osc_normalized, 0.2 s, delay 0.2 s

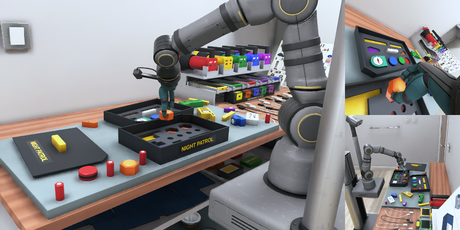R 444 83 97, 0 1 -100, 61 -79 -1, 34, tips 13 15 104, 18 62 105, 3 62 105. Base. Camera -234 694 360, 70 -66 -29, -68 -73 4

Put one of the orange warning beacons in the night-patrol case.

[0.002, -0.004, -0.054, 0.000, 0.000, 0.000, 0.51, 0.000, 0.000, 0.000, 0.000, 0.000, 0.000, 0.000, 0.000, 0.000, 0.000, 0.000, 0.000]
